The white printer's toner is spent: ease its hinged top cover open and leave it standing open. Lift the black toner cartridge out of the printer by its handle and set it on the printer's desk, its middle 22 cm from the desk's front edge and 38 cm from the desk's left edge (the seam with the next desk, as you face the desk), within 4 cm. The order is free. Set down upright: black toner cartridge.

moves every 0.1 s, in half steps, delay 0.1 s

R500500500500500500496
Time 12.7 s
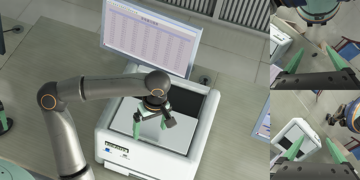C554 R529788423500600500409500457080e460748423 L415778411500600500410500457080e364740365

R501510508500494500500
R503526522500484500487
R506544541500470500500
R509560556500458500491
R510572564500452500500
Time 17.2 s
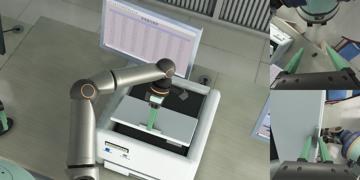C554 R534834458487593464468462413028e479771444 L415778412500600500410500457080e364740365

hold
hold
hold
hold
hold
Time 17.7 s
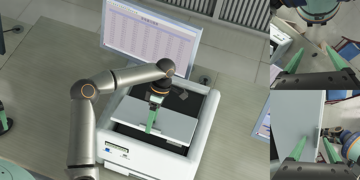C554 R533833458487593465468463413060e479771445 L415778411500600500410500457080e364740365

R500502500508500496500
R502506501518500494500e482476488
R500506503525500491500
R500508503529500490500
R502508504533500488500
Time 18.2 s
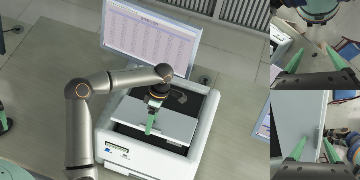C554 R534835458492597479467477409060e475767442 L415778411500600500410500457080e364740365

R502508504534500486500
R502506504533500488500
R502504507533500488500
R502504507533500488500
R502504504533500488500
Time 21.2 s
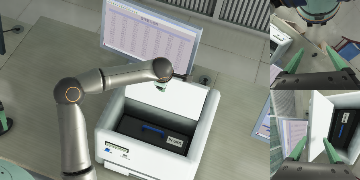C554 R544807487516586548470551419060e471751430 L415778411500600500410500457080e364740365

R482568445468498521494
R490586467467498522500
R495594478467498522495
R495598481468498521500e549540538
R496594482469498519497
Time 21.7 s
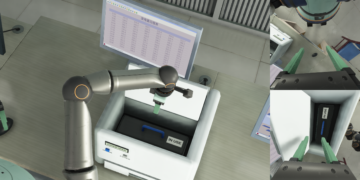C554 R540828475497598521465519408046e476756434 L415778411500600500410500457080e364740365

R498572486476498514500
R499550489484498510500
R498526493492500507500
R500508497
hold
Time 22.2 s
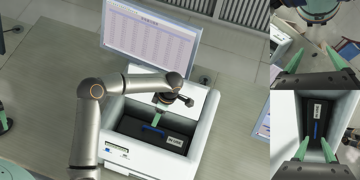C554 R540842472487599505465500406043e485765441 L415778411500600500410500457080e364740365

hold
R499520502500500500497
R498544499500500500491
R497566498
R495574496
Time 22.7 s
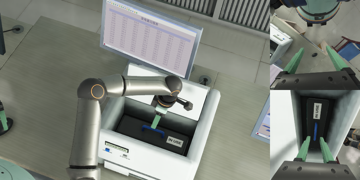C554 R539849472487599505465500406034e485767442 L415778411500600500410500457080e364740365

R497566498
R498550499
R497540500
R497534500
R499520502
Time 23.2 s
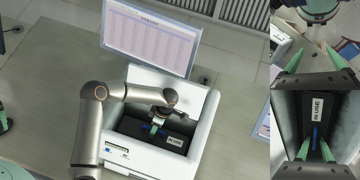C554 R538864471487599505465500406034e486774446 L415778411500600500410500457080e364740365

hold
hold
R500498500500500500465
hold
hold
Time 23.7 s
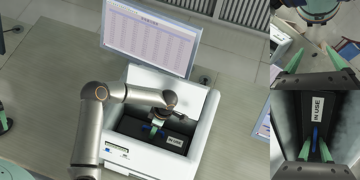C554 R538866471487599505465500406024e487775446 L415778411500600500410500457080e364740365

hold
hold
hold
hold
hold
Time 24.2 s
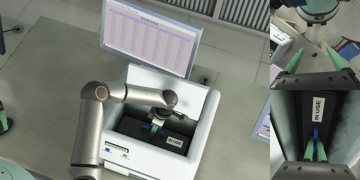C554 R538865472487599505465500406009e487775446 L415778411500600500410500457080e364740365

R500478500
R498450499
R499418502e488458480
R498396499
R500388500
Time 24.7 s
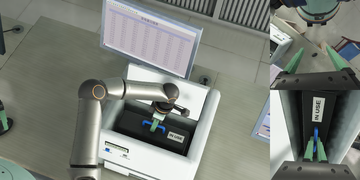C554 R538854472487599505465500406009e485770444 L415778412500600500410500457080e364740365

R497392500
R489394504
R477402507
R447434519
R418468532
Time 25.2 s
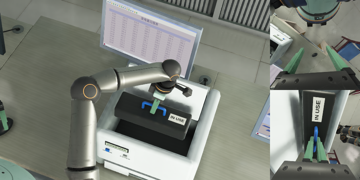C554 R535826473487599505465500406009e481760438 L415778411500600500410500457080e364740365

R402488537e430498488
R399494537500498500500e432500487
R403496535e437506489
R403496535e440510488
R403496535e444512487
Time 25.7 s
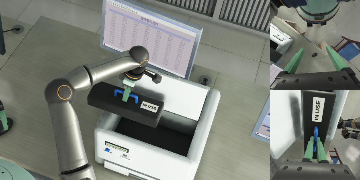C554 R508825483487599505466500406009e463760435 L415778411500600500410500457080e364740365

R403494535e450512486
R403494535e454514487
R400496536e459516488
R404494534e465516490
R403494535e469516491
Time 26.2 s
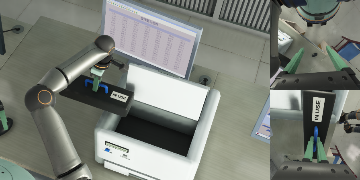C554 R481825492487599504466500406009e449764432 L415778412500600500410500457080e364740365

R403498535e474518495
R404502534e478520498
R407516534e480526502
R411532532e485530506
R426554526
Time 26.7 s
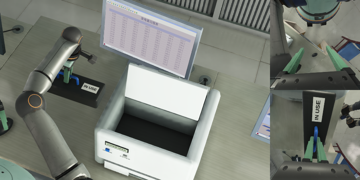C554 R454828502487599504465500406009e441770431 L415778411500600500410500457080e364740365

R441572522
R463586514
R481592508
R493596502
R500600500
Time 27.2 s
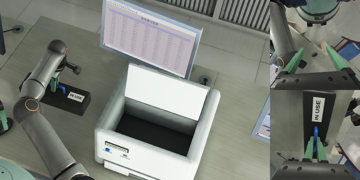C554 R442851506487599505466500406009e437782433 L415778412500600500410500457080e364740365

R503602500
R503598500
R501598498
R501594498
R501582498e513538510
